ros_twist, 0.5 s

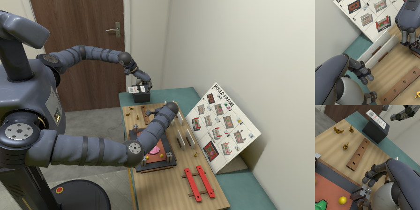R 581 103 82, -1 3 -100, 0 100 3, 33, tips 15 23 125, 24 71 126, 6 71 126, -10 41 63, -22 40 57. L 529 291 182, 0 0 -100, -98 20 0, 20, tips 15 -30 125, 24 -64 125, 6 -64 125, -10 -40 66, -22 -39 60. Base. Camera 328 -667 847, 23 75 -62, 97 -24 7

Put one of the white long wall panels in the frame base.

right_twist: {linear: {x: -0.003, y: -0.019, z: 0.101}, angular: {x: 0.00, y: 0.00, z: -0.05}}
right_gripper: {position: 0.033}
right_thumb: {thumb_x: 0.000, thumb_y: 0.000, thumb_z: 0.000}
right_index: {index_x: 0.000, index_y: 0.000, index_z: 0.000}
right_middle: {middle_x: 0.000, middle_y: 0.000, middle_z: 0.000}
right_ring: {ring_x: 0.000, ring_y: -0.001, ring_z: 0.005}
right_little: {little_x: 0.000, little_y: -0.001, little_z: 0.002}
left_twist: {linear: {x: 0.168, y: -0.071, z: -0.027}, angular: {x: -0.01, y: -0.08, z: 0.22}}
left_gripper: {position: 0.020}
left_thumb: {thumb_x: 0.000, thumb_y: 0.000, thumb_z: 0.000}
left_index: {index_x: 0.000, index_y: 0.000, index_z: 0.000}
left_middle: {middle_x: 0.000, middle_y: 0.000, middle_z: 0.000}
left_ring: {ring_x: 0.000, ring_y: 0.000, ring_z: 0.000}
left_little: {little_x: 0.000, little_y: 0.000, little_z: 0.000}
cmd_vel: {linear: {x: 0.000, y: 0.000}, angular: {z: 0.000}}
